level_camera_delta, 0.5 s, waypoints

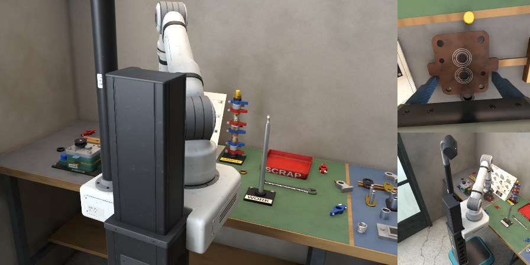R -119 633 1342, -1 100 0, -34 0 -94, 110. Base. Camera 1459, 1 35 94, 100 -3 0

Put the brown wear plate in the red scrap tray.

R500497500500501500476 B500500499
